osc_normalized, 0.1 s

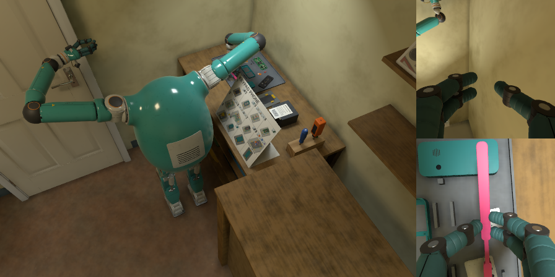R 276 -538 859, -29 5 -96, 8 100 2, 7, tips 0 -12 145, 12 12 146, -12 12 146. L 438 212 1281, 35 -94 -1, 94 35 -1, 22, tips 0 20 146, 12 -19 147, -12 -19 147. Base. Camera -1017 249 2275, 53 -24 -82, -45 -89 -3

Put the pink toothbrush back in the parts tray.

[0.003, 0.008, 0.013, 0.000, 0.000, 0.000, 1.00, 0.000, 0.000, 0.000, 0.000, 0.000, 0.000, 0.000, 0.000, 0.000, 0.000, 0.000, 0.000, 0.000, 0.000, 0.000, 0.64, 0.000, 0.000, 0.000, 0.000, 0.000, 0.000, 0.000, 0.000, 0.000, 0.000, 0.000, 0.000]
